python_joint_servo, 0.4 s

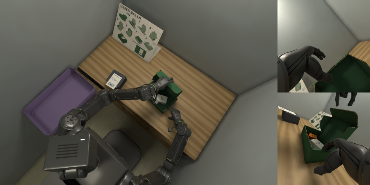R joints 20 25 -17 90 69 -59 -32, 544 -125 93, 5 39 -92, 69 65 32, 60, tips 12 3 105, 20 75 106, 5 76 105, -8 34 55, -18 33 51. L joints 46 12 -44 102 2 -67 38, 628 -3 293, 53 -14 -84, -81 20 -54, 56, tips 13 -5 104, 19 -74 105, 6 -74 105, -8 -33 55, -18 -33 50. Torso joints 763. Base. Camera 228 -99 1223, 24 20 -95, 66 -75 1
right.servo_j([0.348, 0.431, -0.300, 1.565, 1.209, -1.037, -0.566])
right.gripper.move(0.060)
right.move_thumb(0.012, 0.003, 0.105)
right.move_index(0.020, 0.075, 0.106)
right.move_middle(0.005, 0.076, 0.105)
right.move_ring(-0.008, 0.034, 0.055)
right.move_little(-0.018, 0.033, 0.051)
left.servo_j([0.801, 0.215, -0.762, 1.777, 0.036, -1.174, 0.671])
left.gripper.move(0.056)
left.move_thumb(0.013, -0.005, 0.104)
left.move_index(0.019, -0.074, 0.105)
left.move_middle(0.006, -0.074, 0.105)
left.move_ring(-0.008, -0.033, 0.055)
left.move_little(-0.018, -0.033, 0.050)
torso.move(0.763)
base.move(0.000, 0.000, 0.000)

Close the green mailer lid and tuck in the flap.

right.servo_j([0.354, 0.429, -0.309, 1.550, 1.199, -1.044, -0.560])
right.gripper.move(0.057)
right.move_index(0.021, 0.076, 0.106)
right.move_middle(0.004, 0.070, 0.107)
right.move_ring(-0.008, 0.034, 0.054)
left.servo_j([1.168, 0.141, -0.892, 1.356, 0.459, -1.315, 0.628])
left.move_little(-0.017, -0.033, 0.049)
